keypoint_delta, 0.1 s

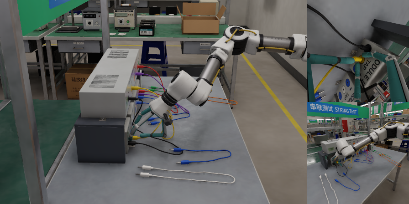R -75 641 1137, -62 78 7, -78 -62 9, 25, tips 0 -16 168, 18 9 199, -18 9 199. Base. Camera 1460, 0 40 92, 100 0 0

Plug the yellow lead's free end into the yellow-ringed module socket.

R506500501500500498506507496t500500500i500500500m500501500 B500500500
